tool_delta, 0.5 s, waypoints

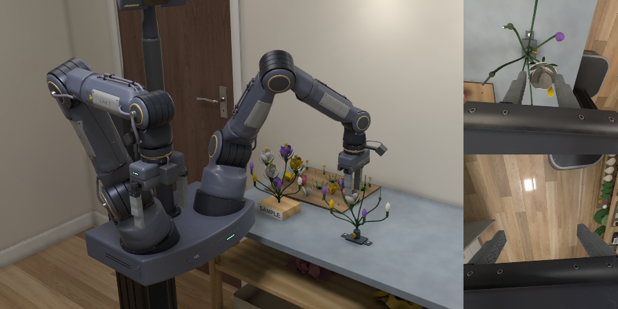R -170 558 1127, 0 100 0, 67 0 74, 110. L 341 777 1682, 0 100 0, -66 0 -75, 43. Base. Camera 973, -1 36 93, 100 4 0

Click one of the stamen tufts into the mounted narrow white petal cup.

R500500500500500500500 L443456468501497522500 B500500500
